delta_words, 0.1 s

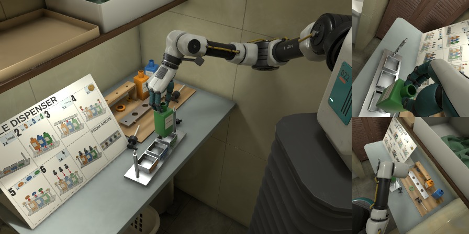R -43 634 837, 2 100 -1, -67 1 -74, 16, tips 14 33 124, 23 66 125, 6 62 125, -10 43 56, -22 42 51. Base. Camera 808, 0 63 77, 100 0 0

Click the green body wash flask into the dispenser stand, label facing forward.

R right 4 down 1 near 2 ccw 4 close 15t500510497i499495499m500493497r500500500l501499501 B500500500
